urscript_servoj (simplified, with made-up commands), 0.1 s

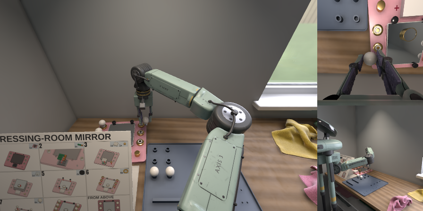R joints 40 102 -80 91 -77 100 -126, 753 67 118, -1 0 -100, 0 100 0, 34. Torso joints 601. Base. Camera 245 0 549, 82 0 -57, 0 -100 0
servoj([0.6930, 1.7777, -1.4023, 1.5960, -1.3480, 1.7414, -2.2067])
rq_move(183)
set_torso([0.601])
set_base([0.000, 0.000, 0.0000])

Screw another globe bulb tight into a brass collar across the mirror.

servoj([0.5908, 1.7509, -1.4180, 1.4632, -1.4035, 1.7373, -2.5886])
rq_move(192)
